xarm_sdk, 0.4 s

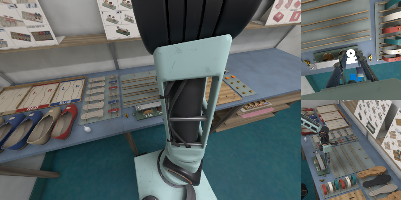R 402 -90 105, 1 0 -100, 8 -100 0, 31. Base. Camera -5 116 553, 62 -16 -77, -25 -97 0
arm.set_servo_cartesian([401.8, -89.6, 104.6, 179.9, -0.8, 4.6])
arm.set_gripper_position(189)
base.move(0.0, 0.0, 0.0)

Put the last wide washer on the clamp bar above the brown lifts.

arm.set_servo_cartesian([356.0, -103.8, 102.5, 179.9, 0.4, 0.3])
arm.set_gripper_position(130)
base.move(0.0, -0.1, 0.0)
